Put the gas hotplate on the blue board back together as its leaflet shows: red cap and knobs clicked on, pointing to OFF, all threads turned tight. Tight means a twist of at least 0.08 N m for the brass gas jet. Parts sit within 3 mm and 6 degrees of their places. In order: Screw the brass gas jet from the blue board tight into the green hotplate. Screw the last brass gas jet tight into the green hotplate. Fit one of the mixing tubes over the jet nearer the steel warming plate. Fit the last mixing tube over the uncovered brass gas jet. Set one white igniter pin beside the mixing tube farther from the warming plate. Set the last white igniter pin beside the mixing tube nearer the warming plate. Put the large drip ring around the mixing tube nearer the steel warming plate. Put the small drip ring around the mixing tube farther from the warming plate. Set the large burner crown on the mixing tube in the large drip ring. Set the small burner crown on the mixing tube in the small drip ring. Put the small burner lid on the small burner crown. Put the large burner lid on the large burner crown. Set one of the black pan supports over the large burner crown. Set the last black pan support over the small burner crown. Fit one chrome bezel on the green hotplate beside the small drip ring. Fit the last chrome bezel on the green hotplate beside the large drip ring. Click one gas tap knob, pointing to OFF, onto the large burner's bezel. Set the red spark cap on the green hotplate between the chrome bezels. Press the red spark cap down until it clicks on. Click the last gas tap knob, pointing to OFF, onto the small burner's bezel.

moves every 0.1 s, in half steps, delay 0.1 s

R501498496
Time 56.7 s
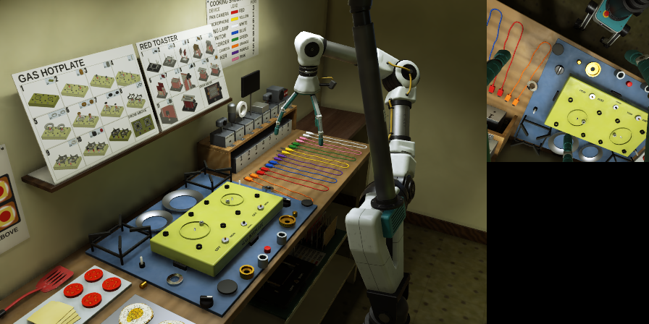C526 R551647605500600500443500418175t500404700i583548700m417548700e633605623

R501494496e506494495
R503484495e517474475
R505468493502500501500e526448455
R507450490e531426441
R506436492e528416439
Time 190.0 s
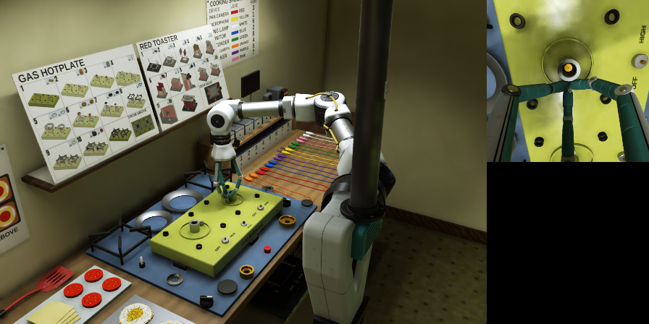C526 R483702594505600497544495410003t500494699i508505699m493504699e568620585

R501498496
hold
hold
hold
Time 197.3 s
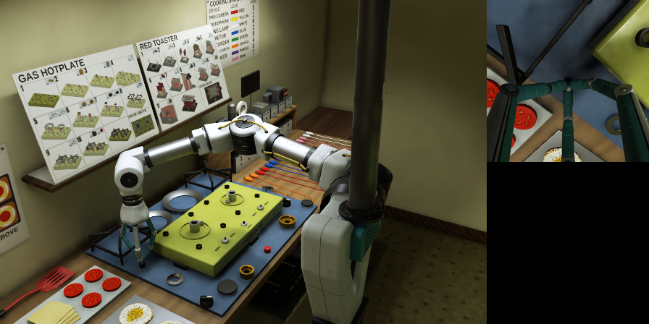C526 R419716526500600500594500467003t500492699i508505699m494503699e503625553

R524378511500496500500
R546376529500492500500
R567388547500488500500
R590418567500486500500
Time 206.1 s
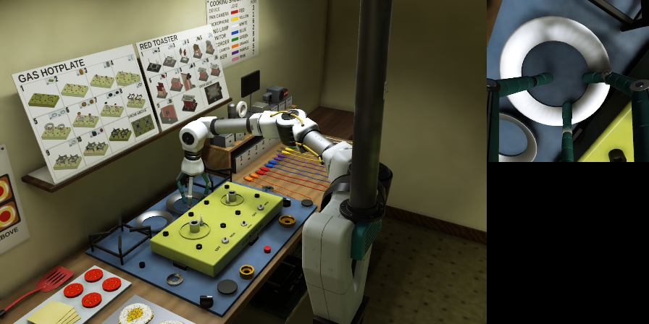C526 R449721612492600505585509448050t500469699i527516700m473516700e539632580

R496458499t500497501i503502500m496503501
R491468503498500499500t500491500i508504499m493503499
R485480507498500496500t500487500i512506500m489505499
R482490509t500484500i514508500m487506499
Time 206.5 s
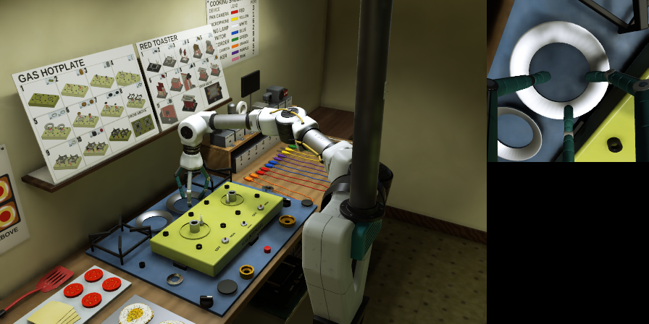C526 R448716612492600504585509448063t500462700i532519699m467520700e538630579

R480494508498500496500t500484500i515508500m486507500
Rt500483500i515509500m485508500
R494496501t500483500i515509500m485509500
Rt500483500i515509500m485509500
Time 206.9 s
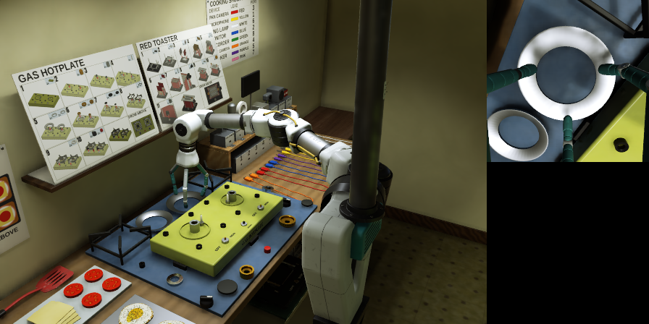C526 R445715614495600503585506448112t500437700i554531700m446531700e532632576

R499498497t500484500i515508500m485509500
Rt500484500i515508500m485508500
Rt500484500i515508500m485508500
Rt500484500i514509500m486508500
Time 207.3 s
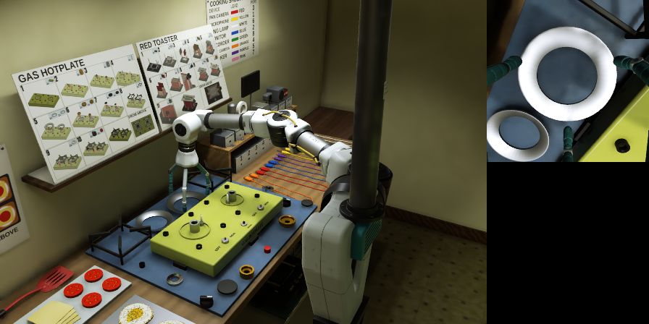C526 R445716614494600503585506448158t500414700i574542700m426543700e531632576

Rt500489500m491506500
hold
Ri501500500
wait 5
R502500497
R506512499
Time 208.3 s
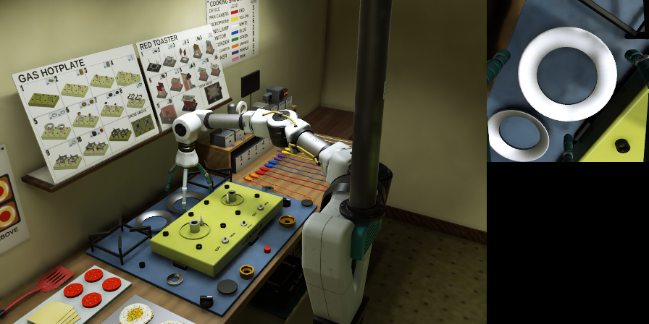C526 R445716614494600503585506448175t500403700i583548700m417548700e531632576

R506524502
R506534502
R504532501
R502522497
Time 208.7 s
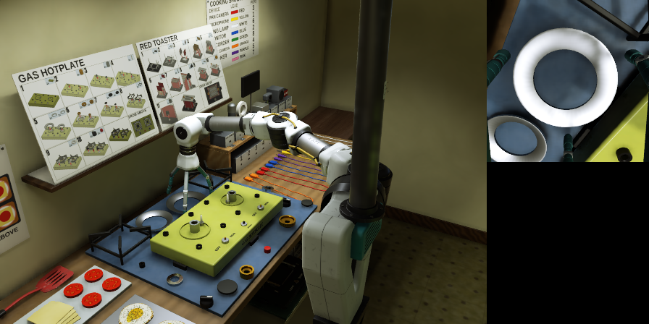C526 R446720615495600503585506448175t500403700i583548700m417548700e531634576

hold
hold
Rt500504500i497498500m503498500
Rt500505500i496498500m504497500
Ri496498500
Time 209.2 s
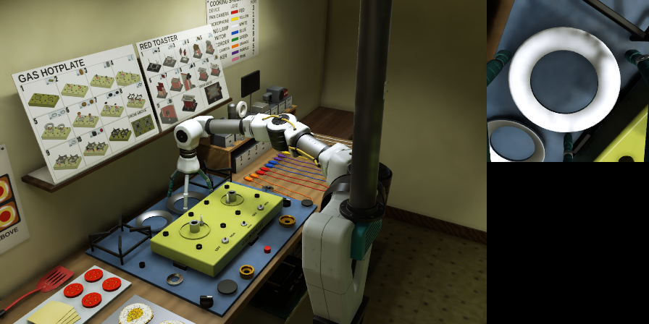C526 R446722615495600503585506448173t500407700i581547700m420546700e531635576

Rt500499500i496498500m504498500
Rt500499500i496498500m504498500
Ri496498500m504498500
Ri496498500m504498500
Ri495497500m504498500
Ri495497500m504498500
Ri495497500m504498500
Ri495497500m504497500
Ri495497500m504497500
Ri495497500m500499500
Rt500502501i497498501m503499501
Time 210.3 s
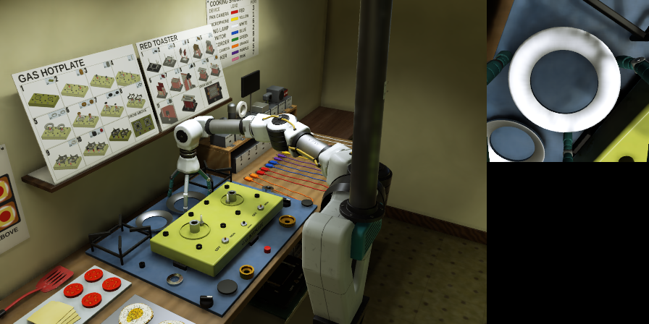C526 R446722615495600503585506448157t500406699i568539699m429540699e531635576

Rt500506502i492496502m508496502
hold
hold
Rt500504501
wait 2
R498480499502500501500
R496458499503500502500
R496422499
R498394496
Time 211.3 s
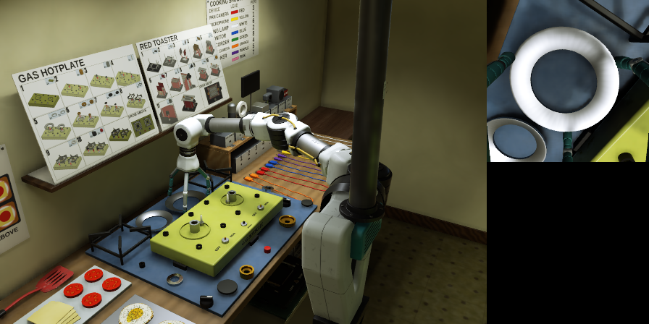C526 R445719615494600504585507448147t500411701i565537700m434538700e531634576

R502374487t500503500i497498500m503498500
R508374471
R516400438t500500499i500500499m499500499
R517438436t500500499i499499499m500500499
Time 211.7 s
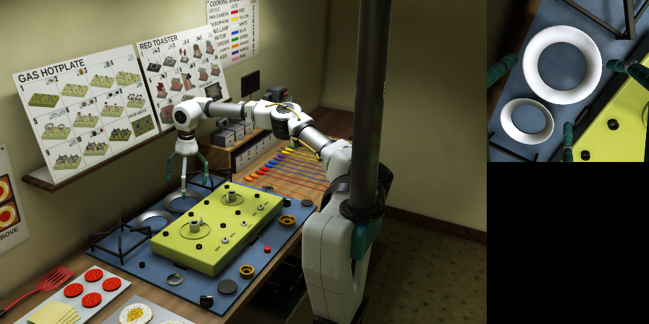C526 R445699612493600505585508448138t500414701i560535700m438535701e535623577

Rt500501499i498499499m501500499
Rt500503499i497498499m502499499
Rt500503500i496498500m503498500
Rt500504500i496497500m504498500
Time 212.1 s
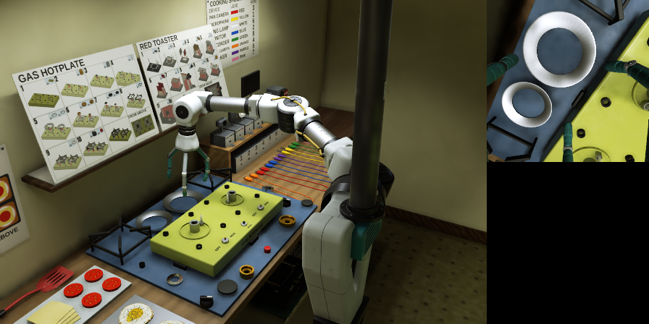C526 R447696607494600505585508448133t500416700i557533699m440535700e538621578

Rt500504500i495497500m504498500
Rt500504500i496497500m504498500
Rt500504500i495498500m504498500
Rt500504500i495498500m504498500
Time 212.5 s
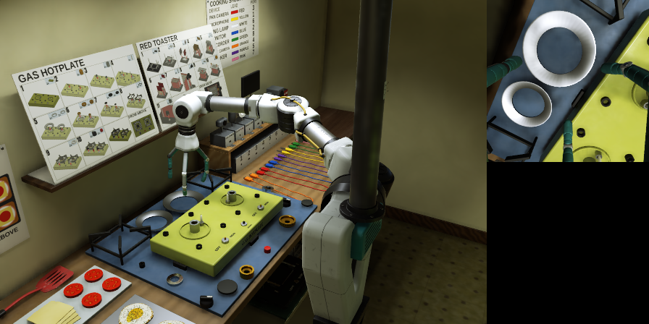C526 R447696607494600504585508448121t500422700i551529699m445532700e538621578

Rt500504500i495498500m504498500
Rt500504500i496497500m504497500
Rt500504500i496497500m504497500
Rt500504500i496497500m504497500
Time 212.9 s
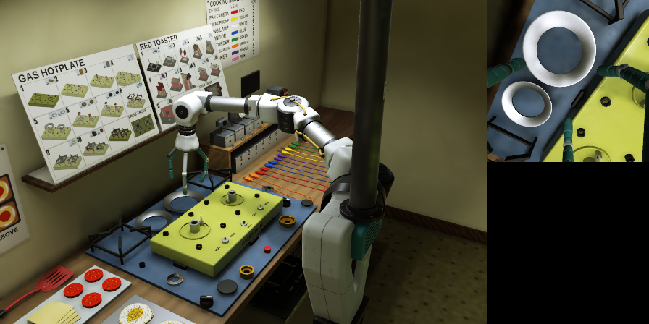C526 R447696607494600504585508448109t500427700i545526699m450529700e538621578

Rt500504500i496497500m504498500
Rt500504500i496498500m504498500
Rt500504500i496498500m504498500
Rt500504500i496498500m504498500
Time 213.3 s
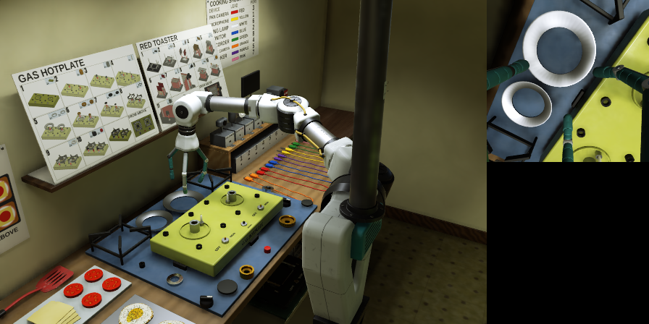C526 R447696607494600504585508448100t500432700i541524699m454526700e538621578

Rt500504500i496498500m504498500
Rt500504500i496498500m504498500
Rt500504500i496498500m504497500
Rt500504500i496498500m504497500
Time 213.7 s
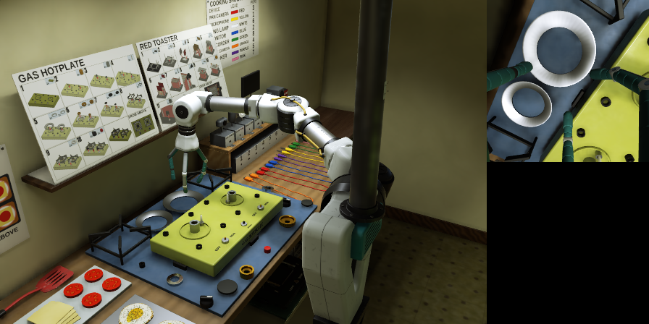C526 R447696607494600504585508448089t500437700i536521699m459524700e538621578

Rt500504500i496497500m504497500
Rt500504500i496497500m505498500
Rt500504500i496497500m505498500
Rt500505500i496498500m505498500
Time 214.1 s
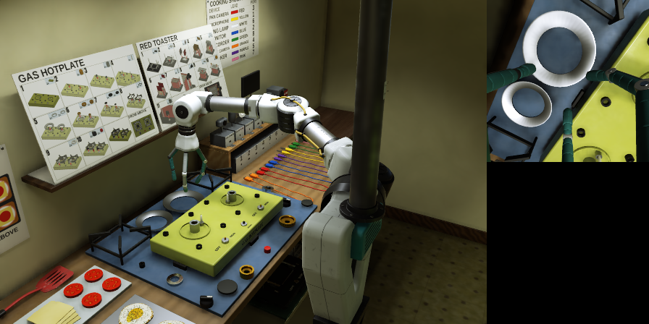C526 R447696607494600504585508448076t500443700i531517699m465520700e538621578

Rt500505500i496498500m504497500
Rt500505500i496498500m504497500
Rt500505500i496498500m505497500
Rt500505500i496498500m505497500
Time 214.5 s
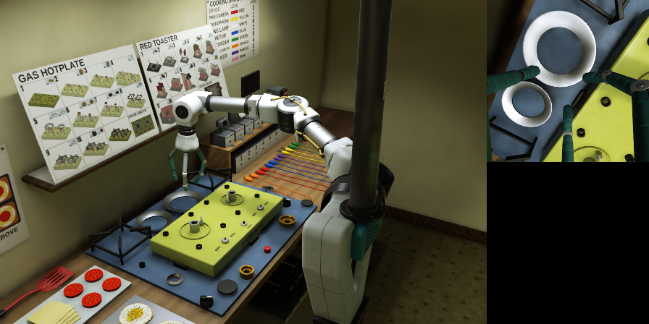C526 R447696607494600504585508448064t500449700i526515699m470517700e538621578

Rt500505500i496498500m505497500
Rt500505500i496498500m505497500
Rt500505500i496498500m505497500
Rt500505500i496498500m505497500
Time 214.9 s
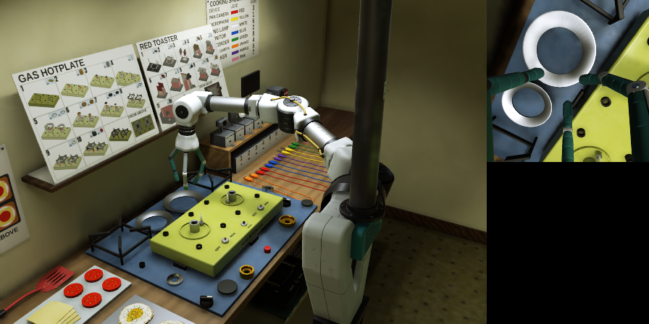C526 R447696607494600504585508448052t500455700i522513699m476514700e538621578

Rt500505500i496498500m505497500
Rt500505500i496497500m505497500
Rt500505500i496497500m505497500
Rt500505500i496498500m505497500
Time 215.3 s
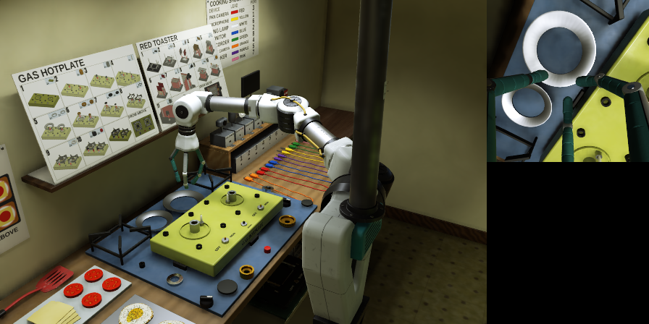C526 R447696607494600504585508448039t500462700i517509699m483510700e538621578

Rt500505500i496498500m505497500
Rt500506500i496498500m505497500
Rt500506500i496498500m505497500
Rt500506500i496498500m505497500
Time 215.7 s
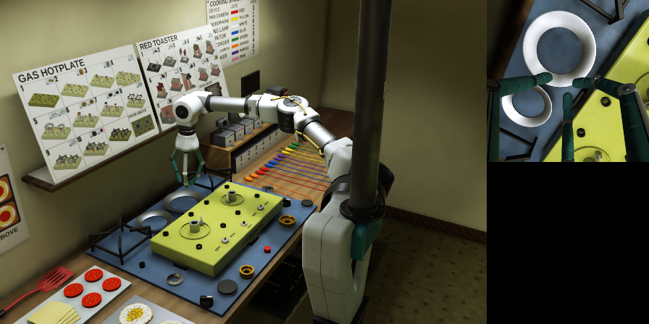C526 R447696607494600504585508448024t500470700i511506699m490506700e538621578

Rt500506500i496498500m505497500
Rt500506500i496497500m505497500
Rt500506500i496497500m505497500
Rt500506500i496497500
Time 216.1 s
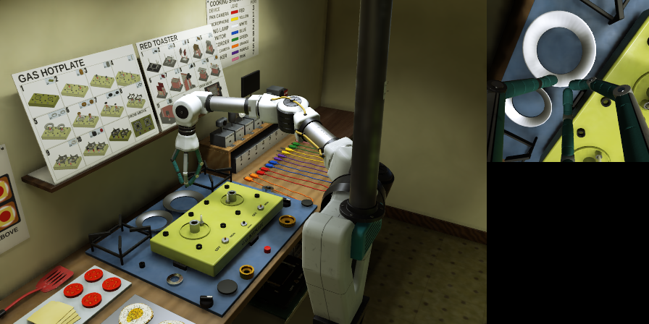C526 R447696607494600504585508448010t500478700i507503700m495502700e538621578

Rt500506500i495498500
Rt500506500
Rt500506500
Rt500506500i504503499m496504499
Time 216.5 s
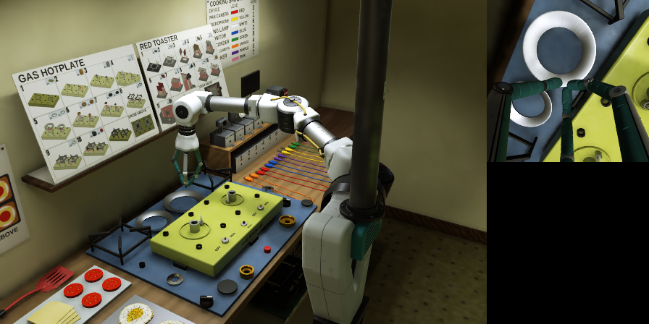C526 R447696607494600504585508448004t500486700i505502701m495501701e538621578

R502504501t500498500i509506499m491507499
R501512506502500501500t500491500i513508499m487509499
R499520509t500485500i515509500m485509500
R498524513t500485500i514508500m486508500
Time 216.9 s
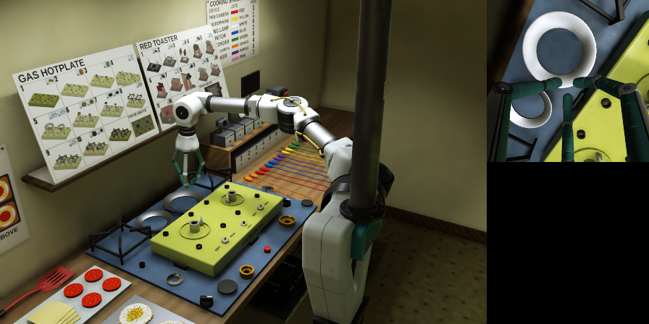C526 R447697607493600505585508448024t500481700i516509699m484509699e538621578

R498526513501500503500
R497528515
R497530515502500504500
R496534517
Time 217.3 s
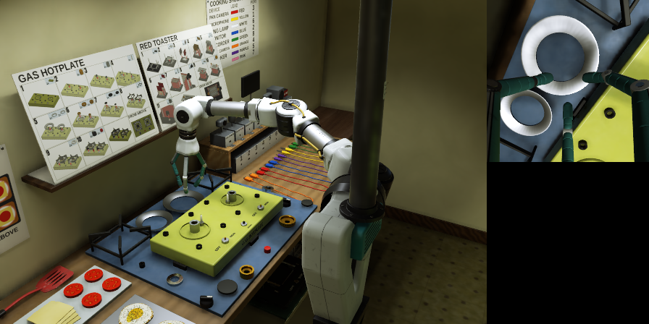C526 R446702610492600505585509448050t500469700i527516700m473516700e537624578

R495538518502500504500
R494538520
R497536518502500504500
R498532513
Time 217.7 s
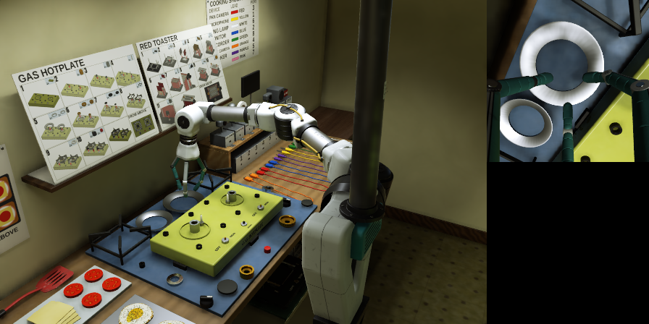C526 R445709614491599506585511448050t500469700i527516700m473516700e536628578

R500524507
R501520503
R500516500
R500514500
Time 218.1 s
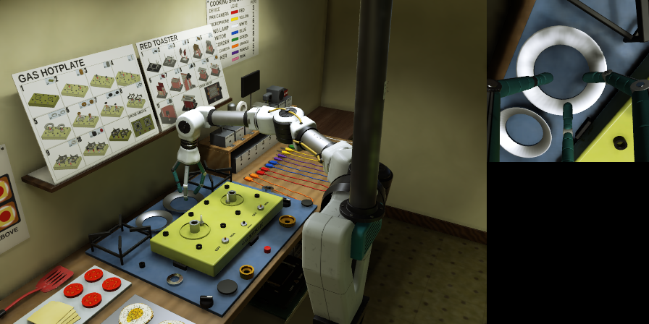C526 R445712615490599506585512448050t500469700i527516700m473516700e536630578

R500510500
hold
hold
hold
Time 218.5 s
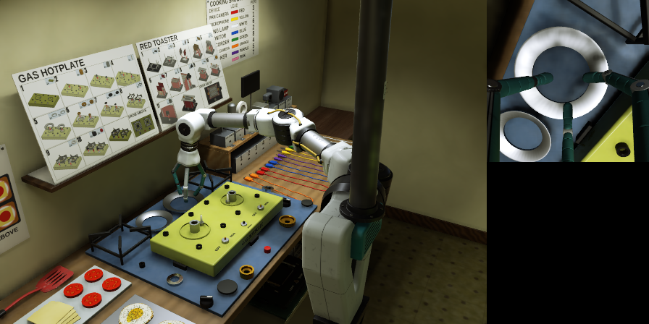C526 R445714616490599506585512448050t500469700i527516700m473516700e535631578

hold
R502514494
R502530494
R503542492
R505540493
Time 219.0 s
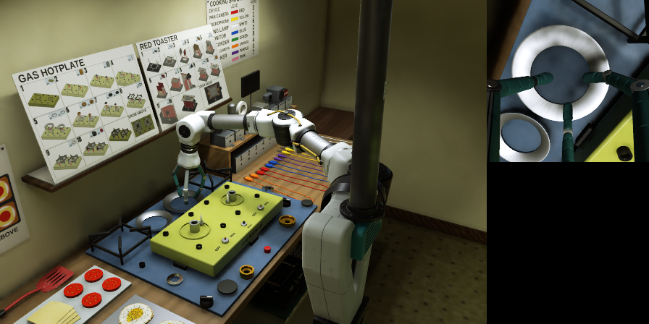C526 R445717615490599506585512448050t500469700i527516700m473516700e535632578

R514526487500500500500
R524514483498500496500
R531504480
R531502480496500495500
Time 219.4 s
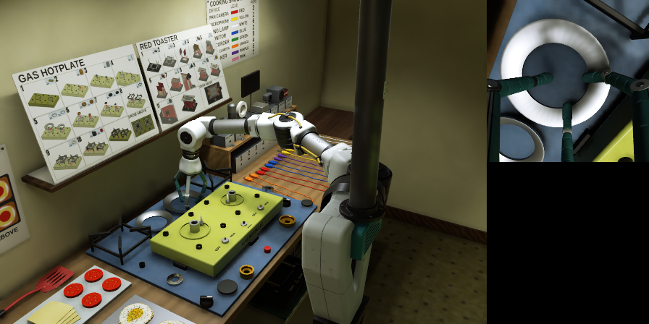C526 R447722614491599506585511448049t500469700i527514699m473514699e537634579

R523500484498500496500i500502500
R512498489m499502501
R503486495m499503501
R496470499i501503501
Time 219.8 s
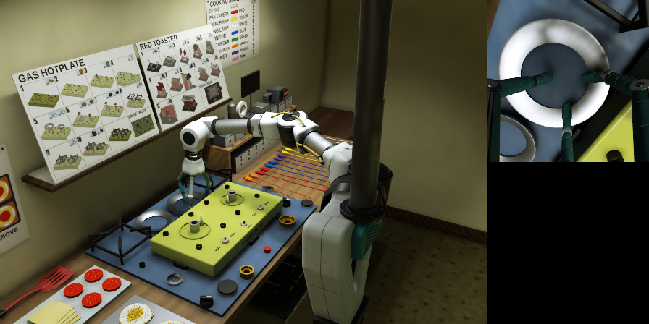C526 R450722612492600505585509448048t500469700i526514699m473514699e539634580

R494460501m499503500
R494458501t500498500i502501501m498502500
R492470504499500497500t500492500i507503500m493503500
R485482507498500496500t500487500i511505500m489505500
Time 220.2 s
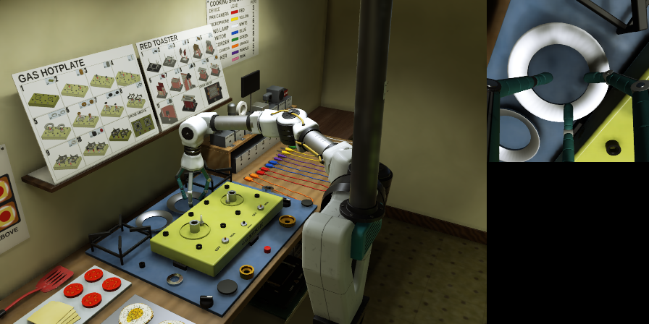C526 R449716613493600504585509448056t500465700i530518700m470518700e538631579

R482490509496500495500t500484500i514508500m486507500
R480494508496500495500t500484500i515508500m485508500
Rt500484500i515509500m485509500
R493496500499500497500t500483499i515509499m485509499
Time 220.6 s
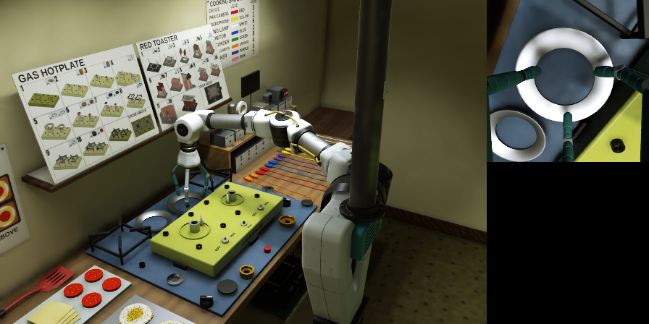C526 R446716614495600502585505448093t500447700i546526700m454526700e533632577

Rt500483499i515509499m485509499
Rt500483500i515508500m485509500
Rt500484500i515508500m485508500
Rt500484500i515508500m486508500
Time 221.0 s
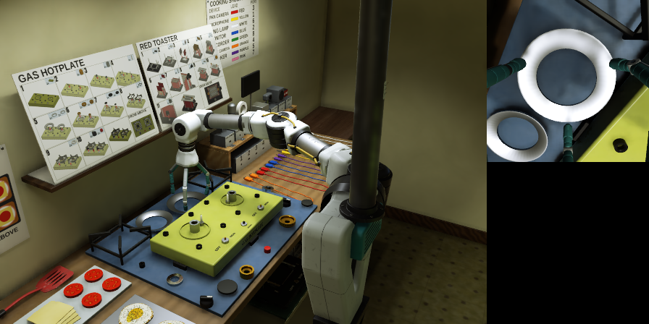C526 R446716614496600502585504448145t500421700i568539700m432539700e530633576

Rt500484500i514509500m486508500
Rt500488500i510506500m490506500
hold
hold
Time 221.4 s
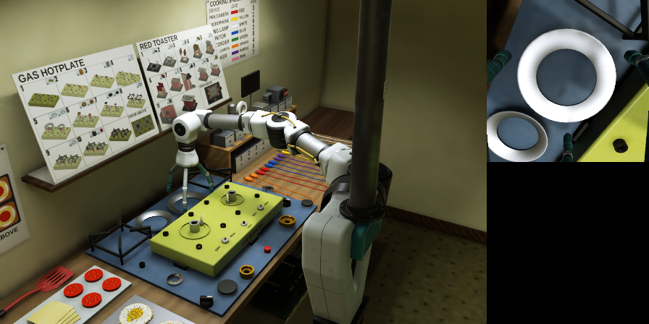C526 R446716614496600502585504448175t500403699i583548700m417548700e530633576

R502496497
hold
R502494497
hold
R502496497
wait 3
R502498497
R503510495
R505524496
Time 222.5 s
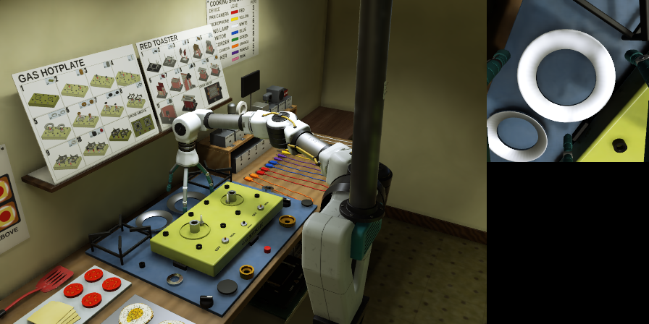C526 R446716615496600502585505448175t500403699i583548700m417548700e530633576

R505534496
R502536497
R502524497
R501512496
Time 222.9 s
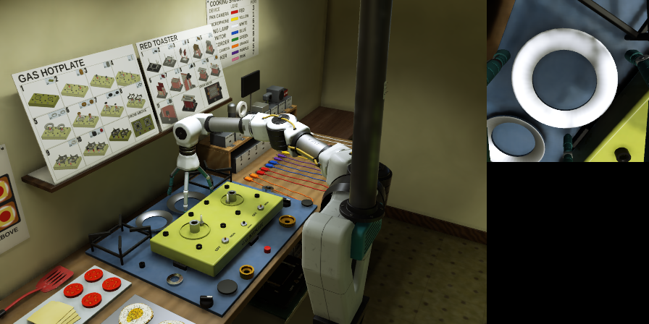C526 R446720615496600502585504448175t500403699i583548700m417548700e531635576

hold
Rt500503500i498499500m502499500
Rt500505500i496498500m504498500
Rt500505500m504498500
Rt500505500i496498500m504498500
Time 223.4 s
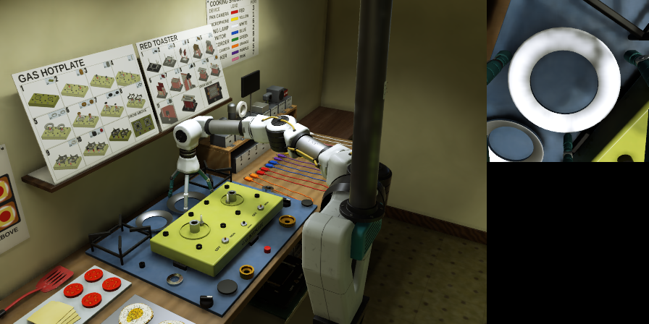C526 R446722614496600502585504448173t500407699i580547700m420546700e530636576

Rt500500501i496498500m504498500
Rt500499501i496498500m504498500
Rt500499500i496498500m504498500
Rt500499500i496498500m504498500
Ri496497500m504498500
Ri496497500m504497500
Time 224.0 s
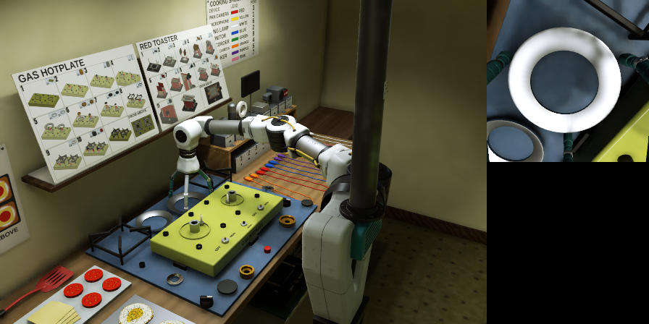C526 R446722614496600502585504448162t500406700i573542700m428542700e530636576

Ri496497500m504497500
Ri496498500m504497500
Ri495498500m499500500
Ri498499500m502499500
Rt500505502i493496502m508496502
hold
Rt500505501i492496502
Rm507496501
Ri493496501
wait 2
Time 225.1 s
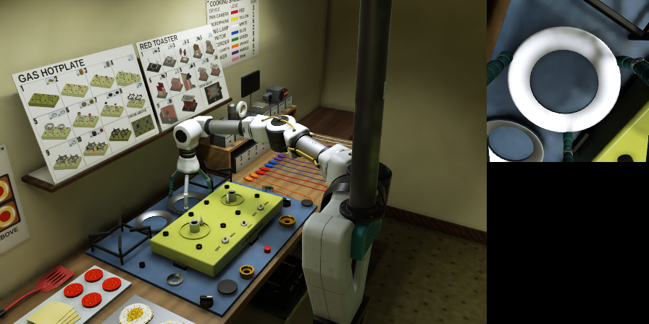C526 R446722614496600502585504448155t500407700i569540700m431540700e530636576

R498480499501500503500
R496458499502500504500
R496422499
R499394497
R501372491
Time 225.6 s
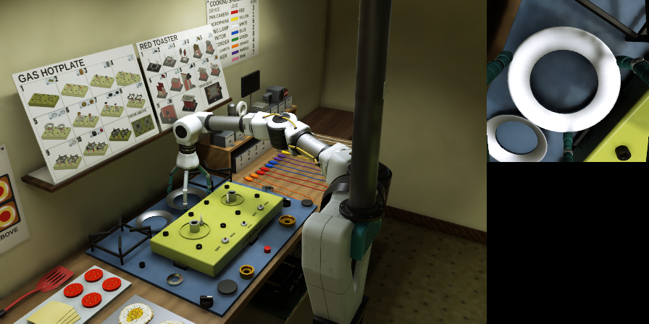C526 R445716615495600503585506448155t500407700i569539700m431540700e531634576

R504364483
R510370461e522432500
R517386434i492497501
R523416404
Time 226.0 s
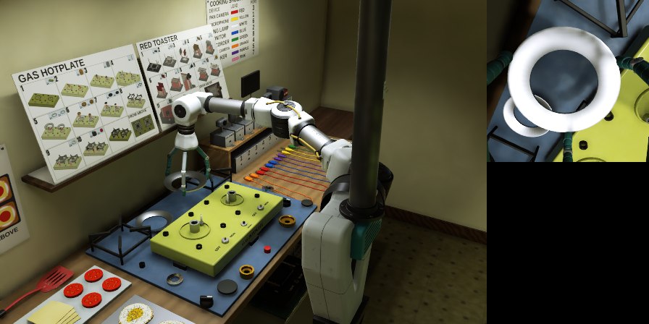C526 R446694611494600503585507448155t500407700i569539700m431540700e535621577

R529448381
R531474368
R532488362
R532494359498500499500
